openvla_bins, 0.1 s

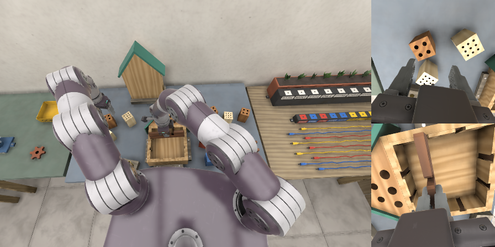R -102 52 904, 4 49 87, 5 87 -49, 11. L -431 -60 922, 0 49 87, 99 10 -6, 65. Base. Camera 1752, 0 -49 -87

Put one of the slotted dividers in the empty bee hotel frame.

128 129 129 128 127 129 0 128 128 128 128 128 128 176 128 128 128
